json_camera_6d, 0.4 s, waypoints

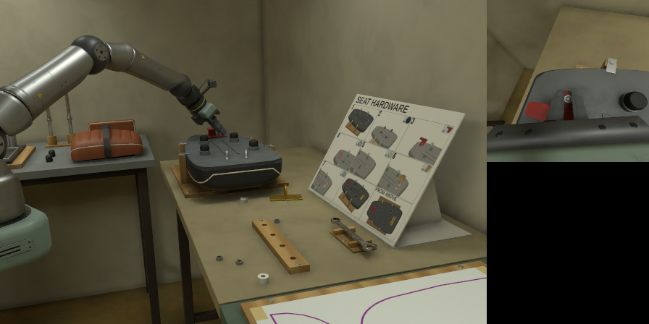R -77 -110 1647, 58 62 53, 56 18 -81, 12. Base. Camera 418, -4 -97 -25
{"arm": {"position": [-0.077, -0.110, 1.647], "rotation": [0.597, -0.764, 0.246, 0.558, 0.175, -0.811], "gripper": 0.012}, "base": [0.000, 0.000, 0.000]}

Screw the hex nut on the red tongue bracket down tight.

{"arm": {"position": [-0.079, -0.110, 1.647], "rotation": [0.621, -0.757, 0.204, 0.508, 0.190, -0.840], "gripper": 0.027}, "base": [0.000, 0.000, 0.000]}
